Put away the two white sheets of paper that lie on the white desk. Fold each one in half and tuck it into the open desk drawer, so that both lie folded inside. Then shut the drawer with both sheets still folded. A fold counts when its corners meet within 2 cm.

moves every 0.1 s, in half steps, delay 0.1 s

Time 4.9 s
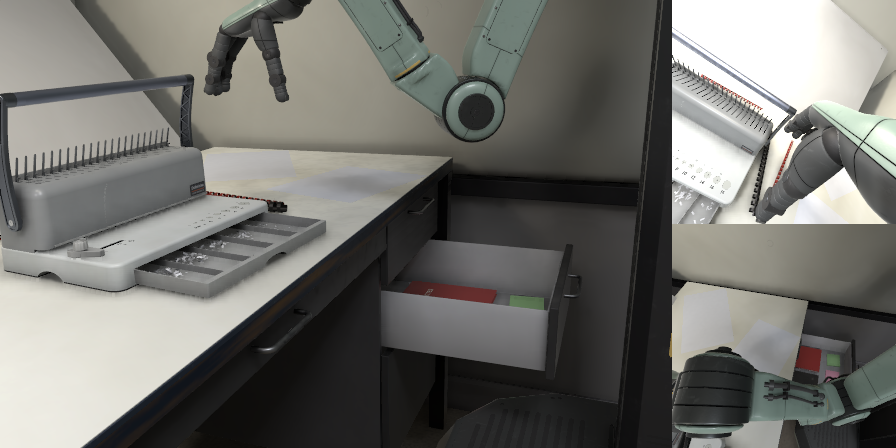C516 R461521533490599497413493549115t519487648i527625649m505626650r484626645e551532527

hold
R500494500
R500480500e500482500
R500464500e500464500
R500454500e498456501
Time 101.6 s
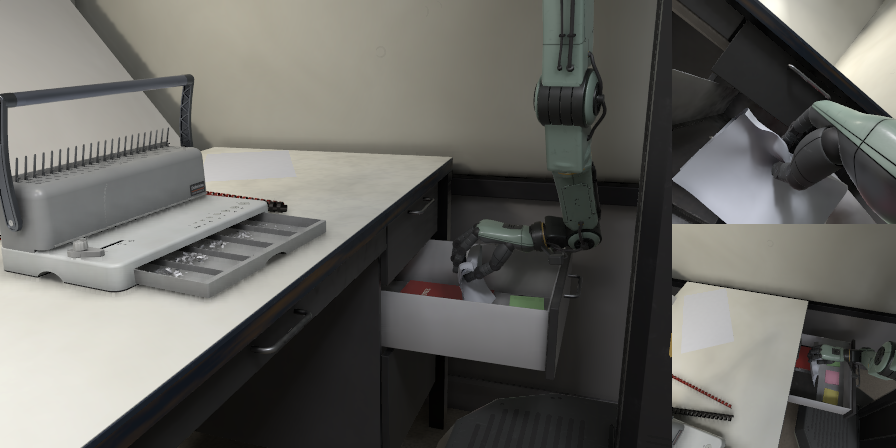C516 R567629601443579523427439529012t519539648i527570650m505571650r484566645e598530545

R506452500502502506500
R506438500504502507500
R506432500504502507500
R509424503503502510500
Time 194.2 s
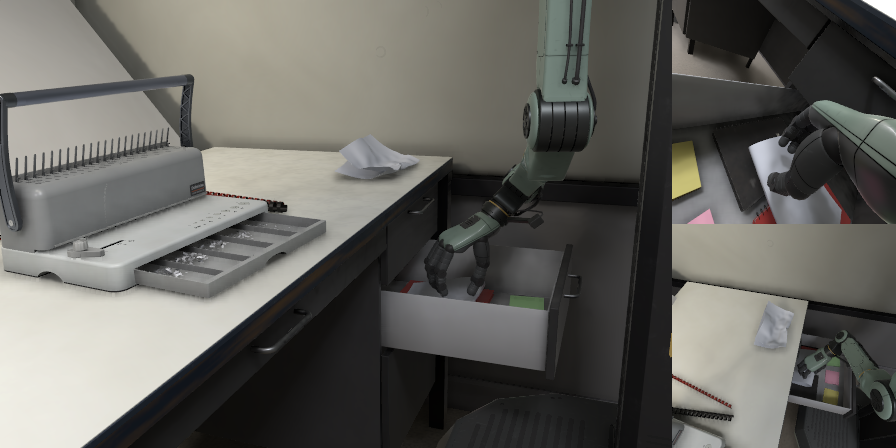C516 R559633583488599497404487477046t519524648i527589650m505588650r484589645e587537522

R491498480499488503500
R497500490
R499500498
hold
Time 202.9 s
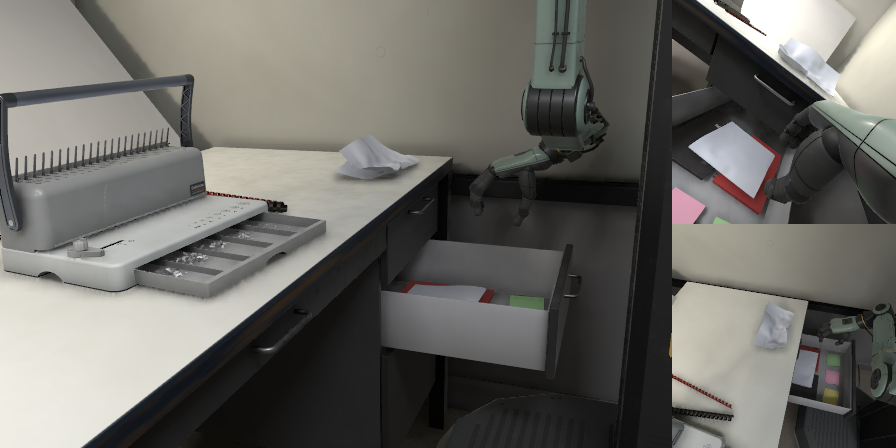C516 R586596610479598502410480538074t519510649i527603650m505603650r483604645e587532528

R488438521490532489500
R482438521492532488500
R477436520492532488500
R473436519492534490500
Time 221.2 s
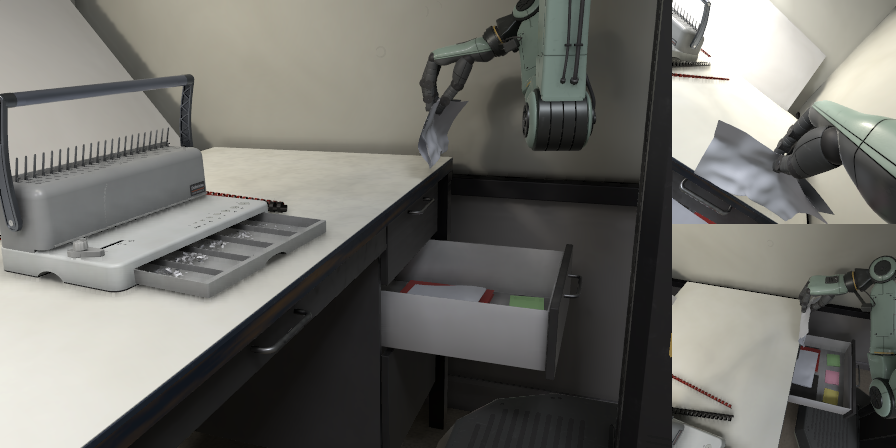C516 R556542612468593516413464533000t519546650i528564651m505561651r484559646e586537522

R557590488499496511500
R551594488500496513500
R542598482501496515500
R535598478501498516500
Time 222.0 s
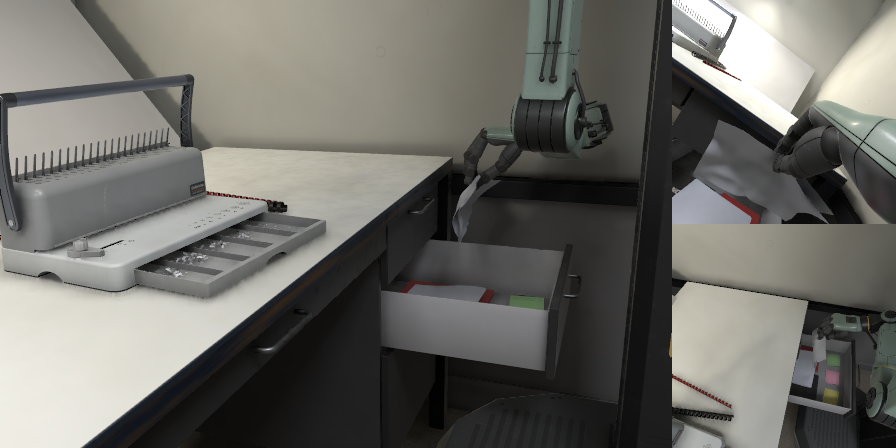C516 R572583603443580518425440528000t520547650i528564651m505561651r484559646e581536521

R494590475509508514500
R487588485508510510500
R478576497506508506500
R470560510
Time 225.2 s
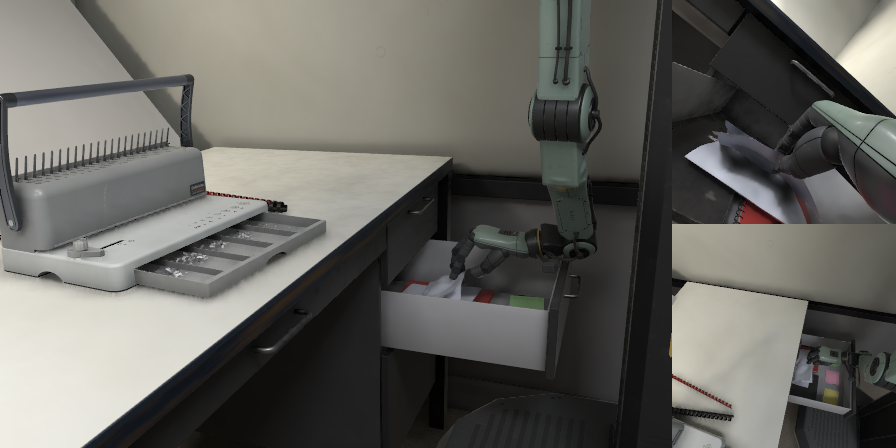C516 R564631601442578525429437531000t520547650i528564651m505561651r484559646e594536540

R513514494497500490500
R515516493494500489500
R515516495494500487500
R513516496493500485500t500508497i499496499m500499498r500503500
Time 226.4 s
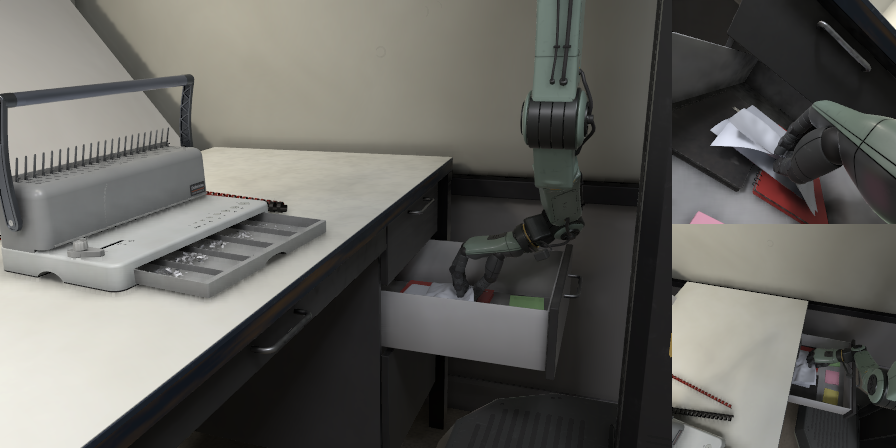C516 R568641600473596512412471538004t519545648i527568649m505569649r484568645e587537528

Rt500485499i500512500m500516499r500510500
Rt500487500i500510501m500512500r500510500
Rt500491501i500508501r500510500
Rm500501501
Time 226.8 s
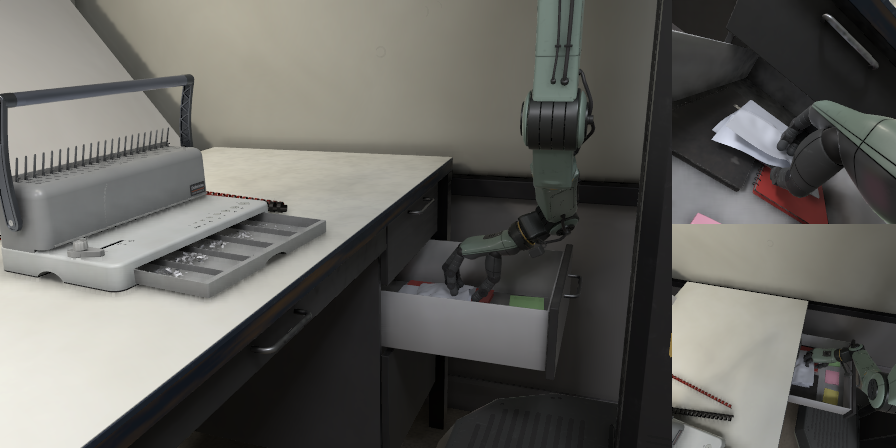C516 R568641599475596512412472538034t519530648i527582649m505584649r484581645e587537527

hold
hold
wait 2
R504502499499500498500m500501500
R508502498497500497500t500496500i500504500m500504500r500504500
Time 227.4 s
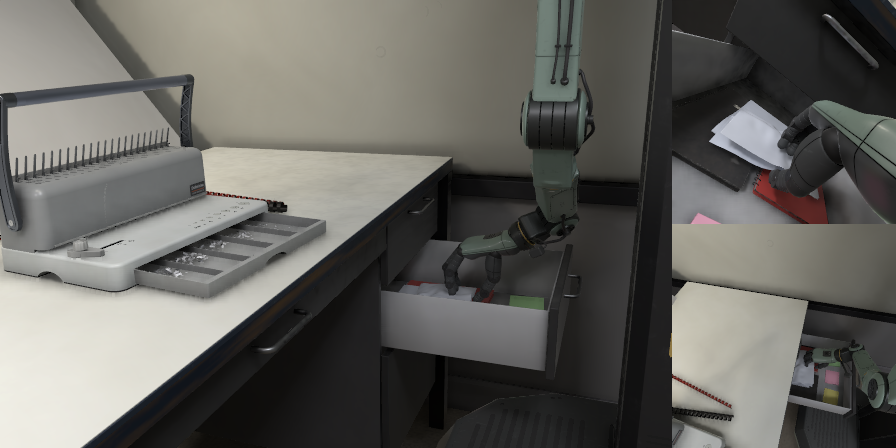C516 R568641599475596512412473538037t519528649i527584650m505584650r484584645e587537527

R507502496497500497500t500493500i500507500m500508500r500508500
R507500496499500496500t500490500i500510500m500510500r500510500
R506498498
R506496498
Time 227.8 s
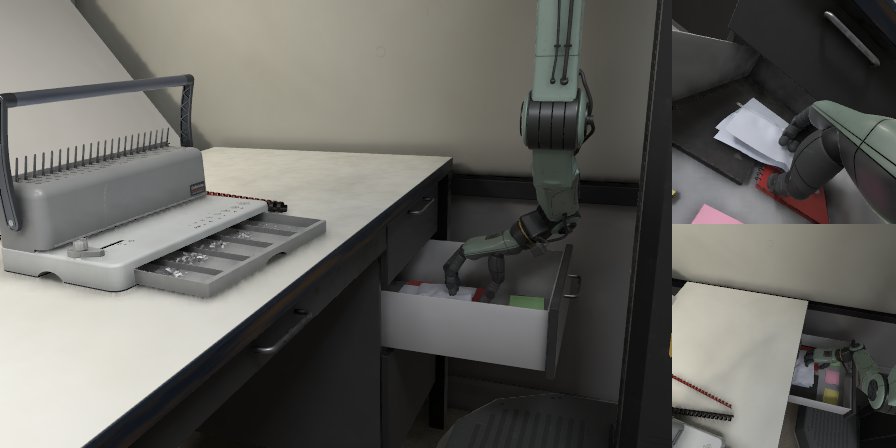C516 R570641599477597510411475539055t519519649i527593650m505594650r484594645e586537526

R505484496501500502500
R503472497501500504500
R506468498502500508500
R508468498503498510500
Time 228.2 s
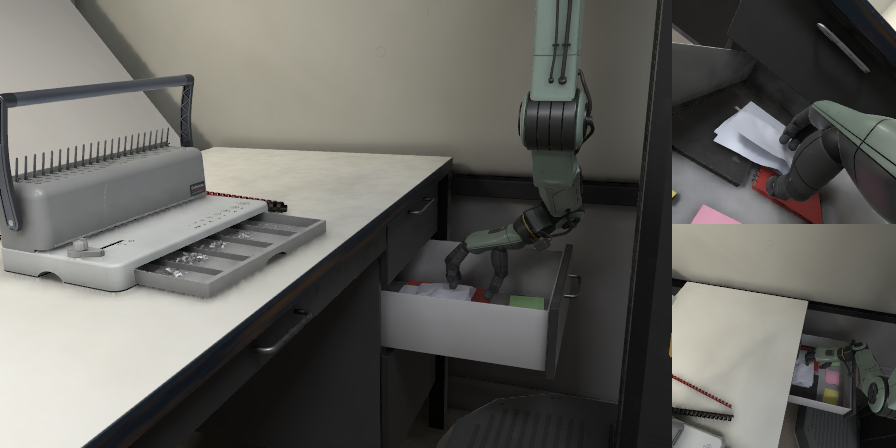C516 R571636598474596512412472539058t519518649i527595650m505595650r484595645e585537524

R509472495503498510500
R507478496505500509500
R508482498505500509500
R508484498502500508500
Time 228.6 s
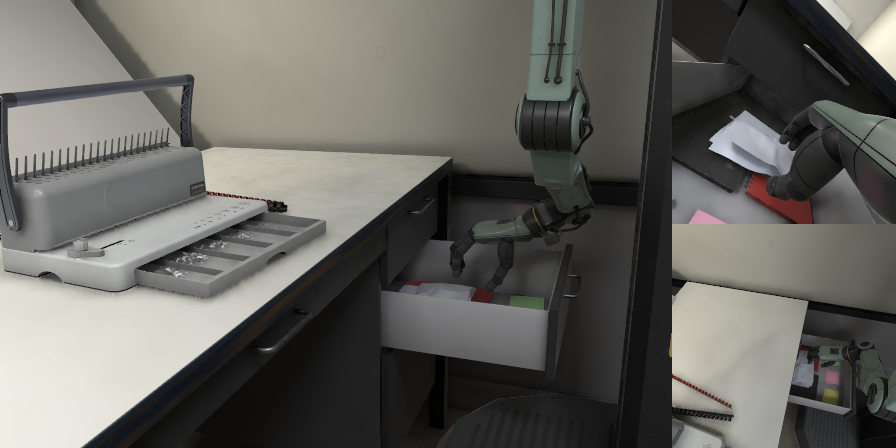C516 R572630597468593515414464537058t519518649i527595650m505595650r484595645e584537523

R504490499
R500498500501500502500
hold
hold
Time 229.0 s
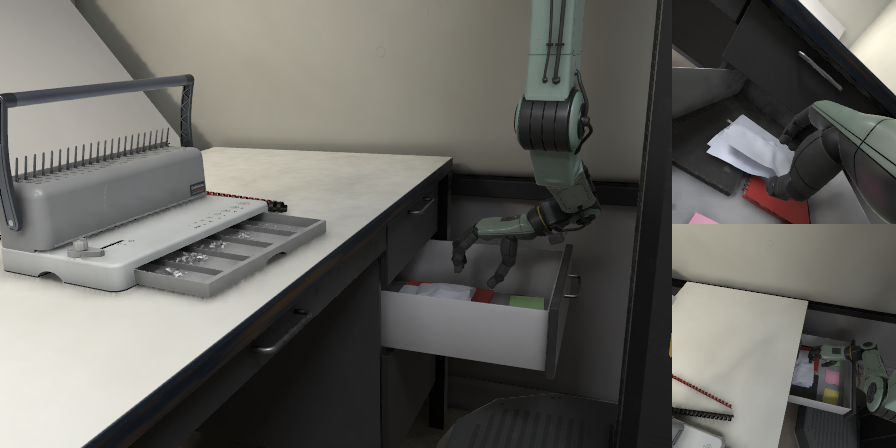C516 R573629597466593516415462537058t519518649i527595650m505595650r484595645e584537523

R497504490497494499500t500502500i500499500m500498500r500498500
R493510479498486494500t501505500m500499500
R489514466497478490500t501508500i500496500m500498500
R484518459496472489500t500501500i499500500m500499500
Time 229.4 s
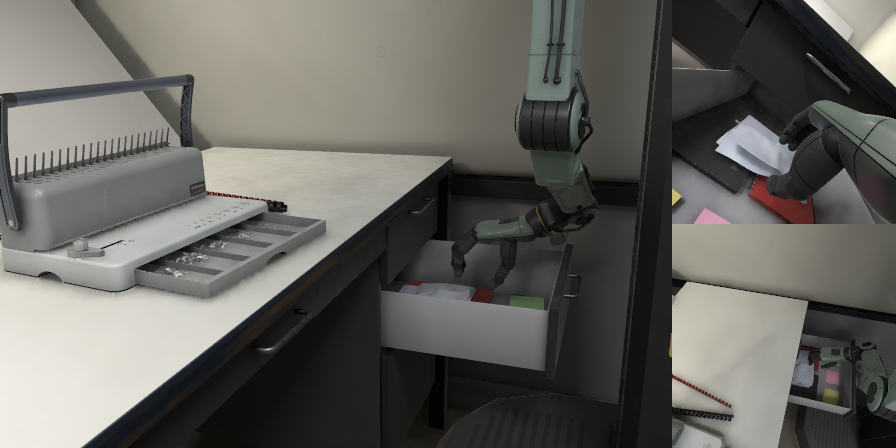C516 R571631593468594511410466528052t520522649i527593650m505594650r484593645e584537523

R484524459496472487500t500498500i500499500
R486528463496474487500
R487530473498480488500
R491530484498488488500t500499500
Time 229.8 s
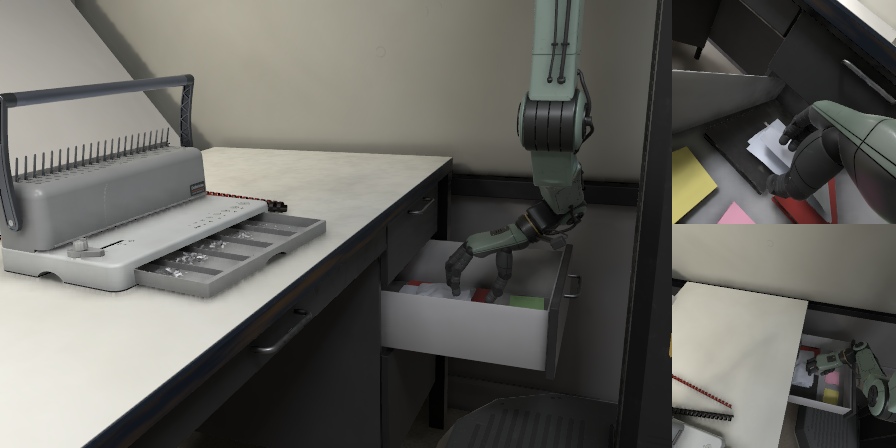C516 R568638584476597503404476511053t519520649i527593650m505593650r484593645e584537522

R496526493499496492500
R501522496501498496500
R510512491499492496500
R516504484499484496500
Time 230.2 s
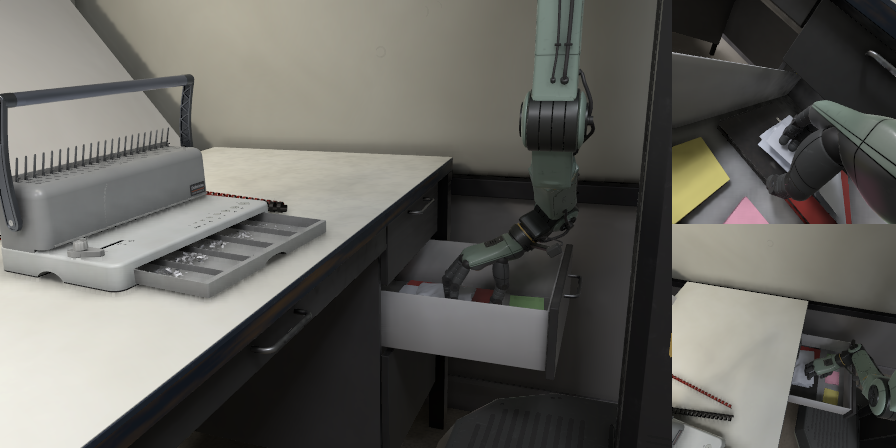C516 R569642582481598502402481506053t519520649i527592650m505593650r484593645e585537524

R519502481499480498500
R521502481499478498500
R521502481499478498500
R518502479500478500500
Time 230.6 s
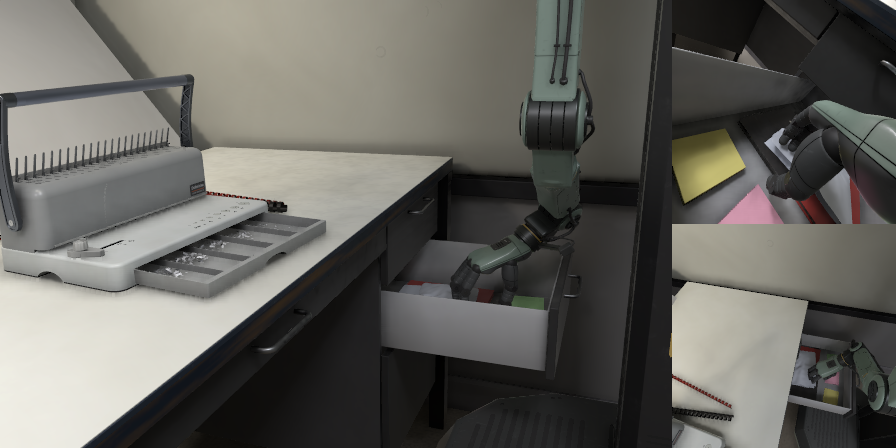C516 R573643578482598499402482490053t519520649i527592650m505593650r484593645e586537526

R515502482500482500500
R511502488499488498500
R506500494497492499500
hold
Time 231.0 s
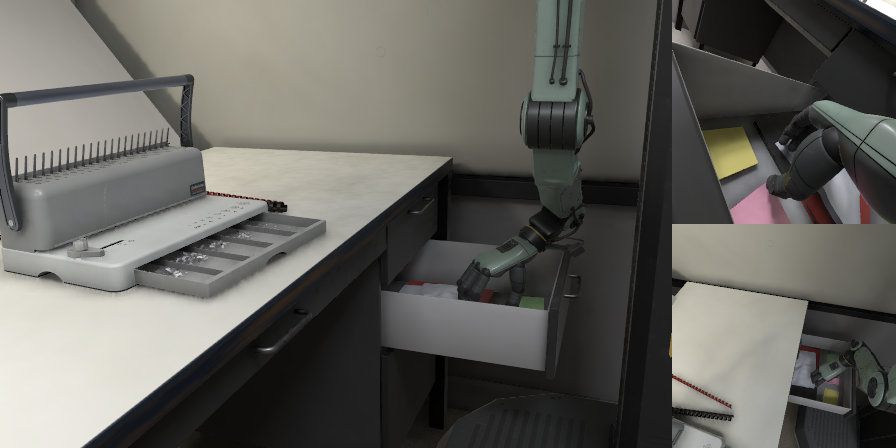C516 R576643575483598497404482480053t519520649i527592650m505593650r484593645e587537528

R501500502500500500500
hold
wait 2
R497484499501502496500
R496468499502506493500
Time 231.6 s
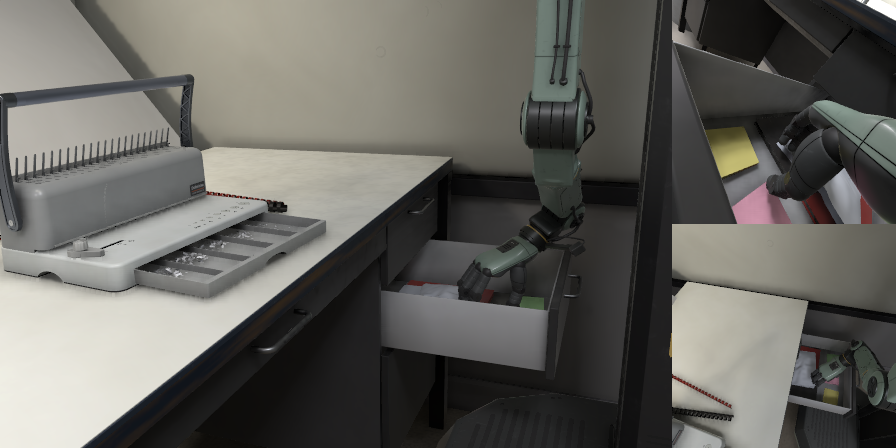C516 R576643575483599497403483480053t519520649i527592650m505593650r484593645e586537526

R492466502501510491500
R487474506501514489500
R484492509502518487500
R484510509503520489500
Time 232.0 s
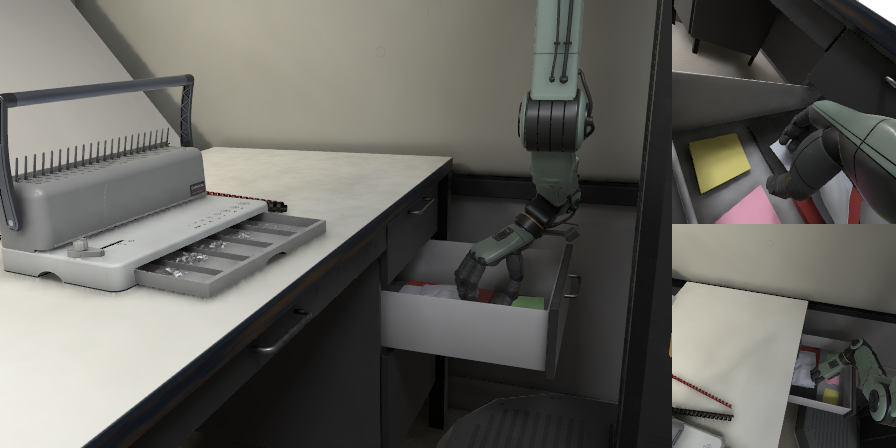C516 R574636576491600499401491489053t519520649i527592650m505593650r484593645e583536517

R490526503501514491500
R497534499500508494500
R499532498501504497500
R500524500502502499500
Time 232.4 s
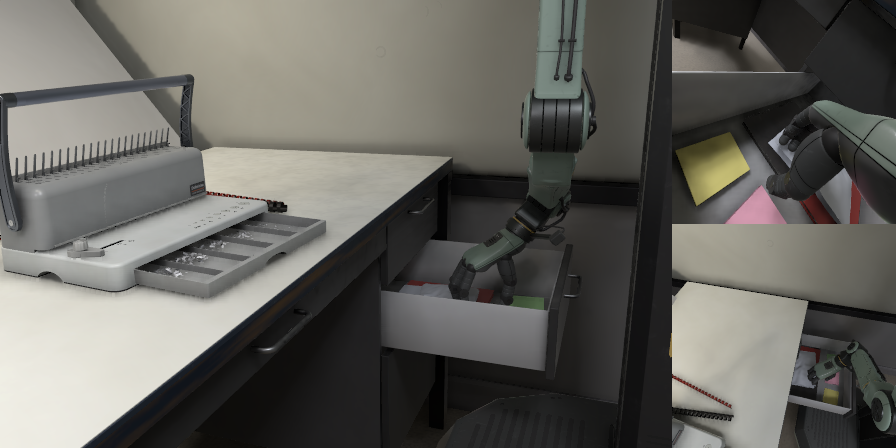C516 R573642577498600500400498498053t519520649i527592650m505593650r484593645e584536516

R500520500
R500516500
R500510500
hold
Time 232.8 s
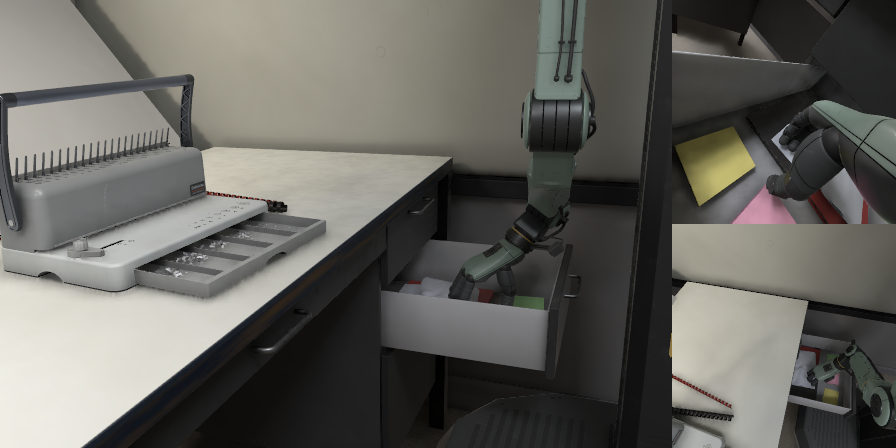C516 R573647577498600500400498499053t519520649i527592650m505593650r484593645e584536518

hold
hold
hold
hold
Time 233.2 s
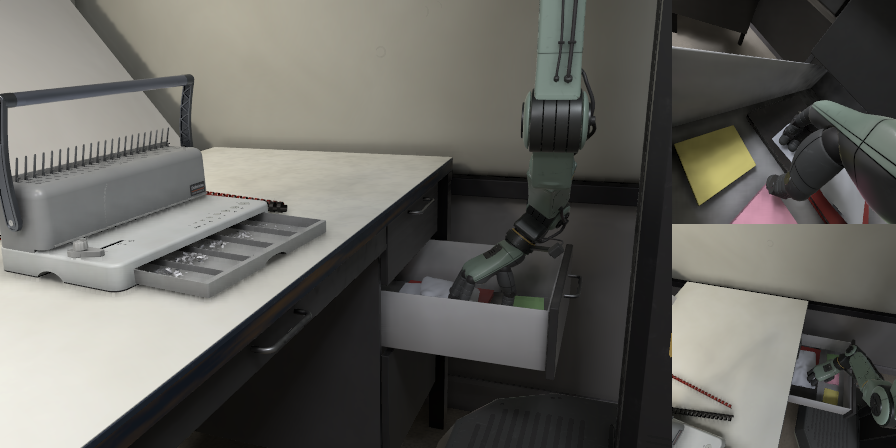C516 R573647577498600500400498499053t519520649i527592650m505593650r484593645e584536518

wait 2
R504502499
R507504496499496498500
R512504492499492498500
R516504491500492500500
R518504490500492500500
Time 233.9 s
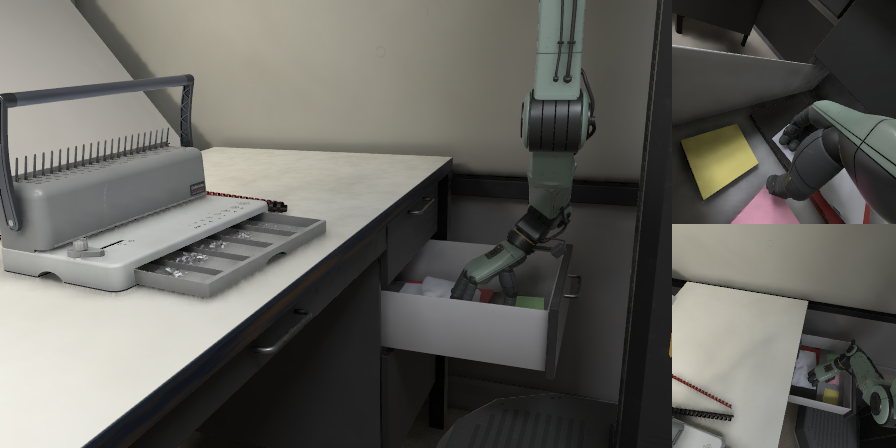C516 R574647576497600500400498495053t519520649i527593650m505593650r484593645e584536519

R517502488499490498500
R517502488499490496500
R516504491499492498500
R509504495499494498500m500500501
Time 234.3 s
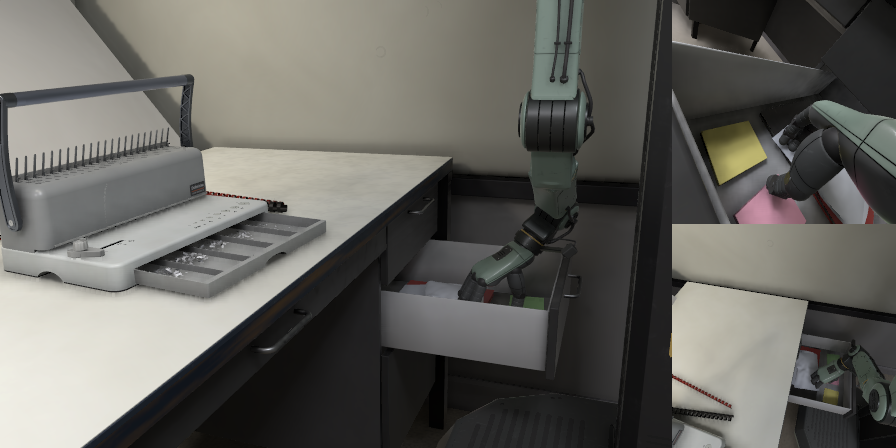C516 R578647573497600501401497489054t519520649i527593650m505593650r484593645e584537520

hold
R501502497
hold
hold
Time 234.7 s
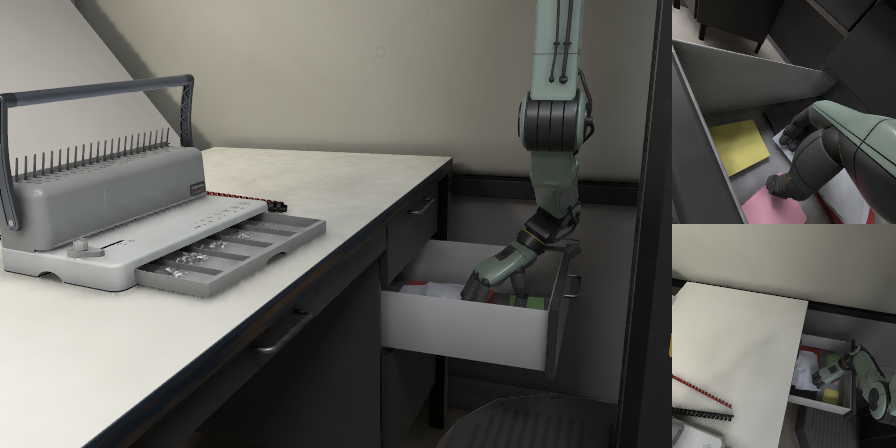C516 R579647573497600500401497487053t519520649i527592650m505593650r484593645e584537520

R500504500493500498500
R501502504489500497500
R502500506484500497500
R500500506482500495500m501500500
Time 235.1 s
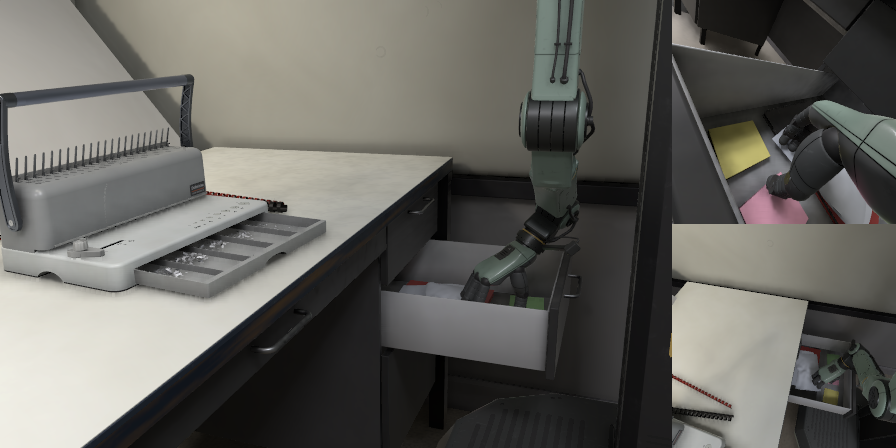C516 R579647573498600495401497487054t519520649i527592650m505593650r484593645e586537524

R499500504480500496500m501500500
R501500504480498496500
R504500501482498495500
R508500499484496497500
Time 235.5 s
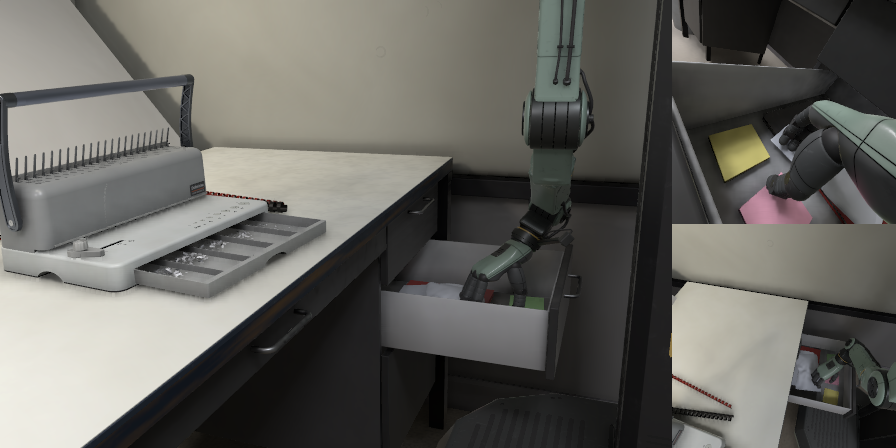C516 R579646574501598481401498486054t519520649i527592650m506593650r484593645e588537532

R511502496489492497500
R513502496491492499500m499499500
R515502495493492498500
R513502496495492497500
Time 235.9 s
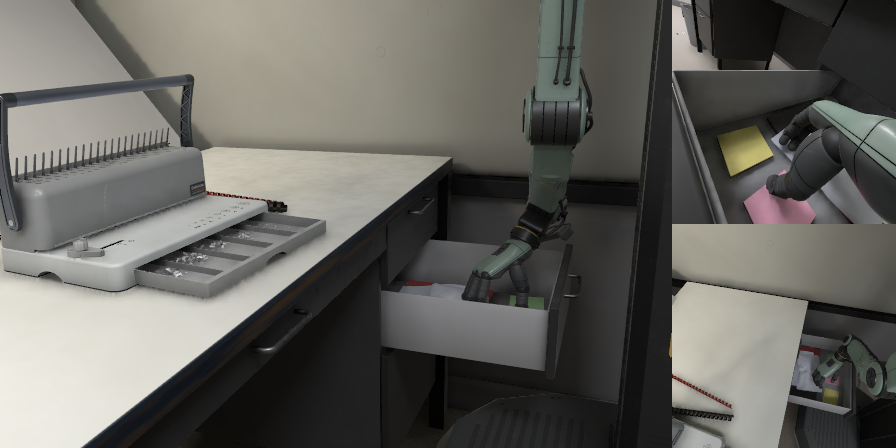C516 R582646573502596473402497482053t519520649i527592650m505593650r484594645e590537537

R508502498497494497500
R503502497497498497500
hold
hold
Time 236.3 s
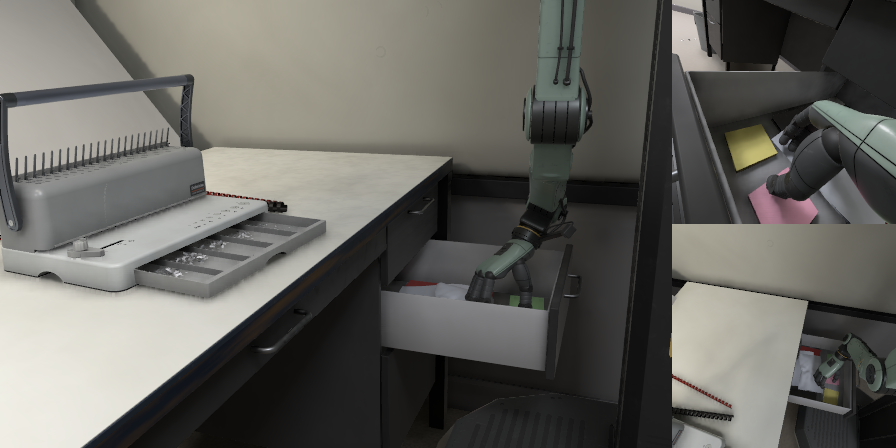C516 R583645573504596472402498478053t519520649i527592650m505592650r484594645e590537538

R500502500
hold
Rr500500501
Rr500501501
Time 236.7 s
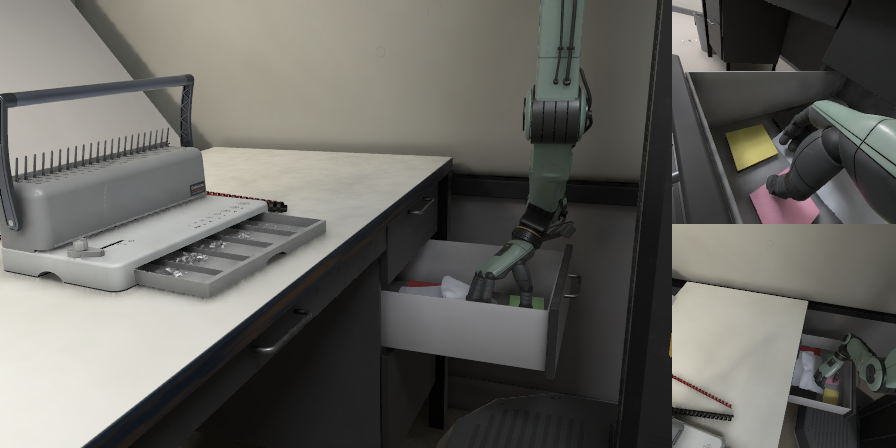C516 R583646572504596471402498478053t519520649i527592650m505592650r484592645e591537538

hold
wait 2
Rr500502500
hold
R499494498500500500500
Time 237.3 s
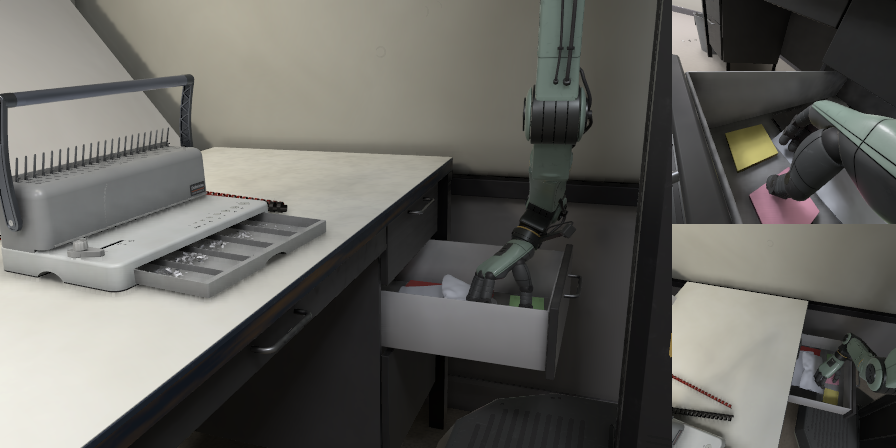C516 R583646573504596472402498478053t519520649i527592650m505592650r484592646e591537538

R499474498503502503500r499502500
R497458497508504506500
R491458497513504506500r500499500
R479468499518506505500r500499500
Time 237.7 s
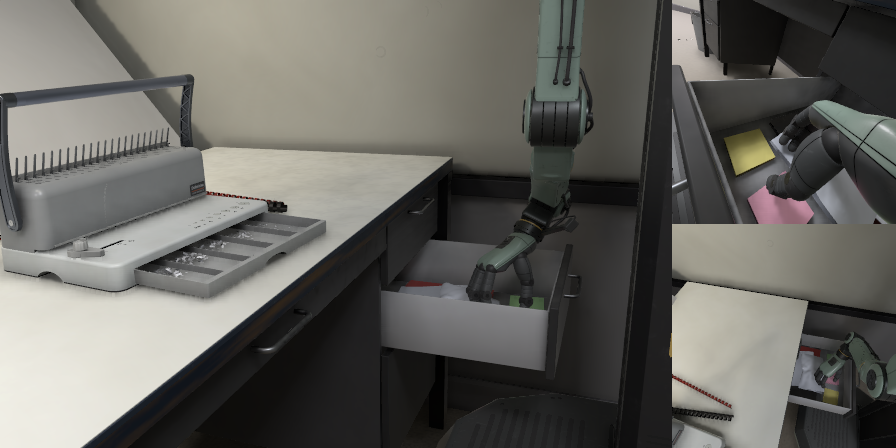C516 R582639572501597476402496480053t519520649i527592650m505592650r484594646e588537529

R462486500527510504500
R458506499528510501500
R472526499521508501500
R487536500515504501500
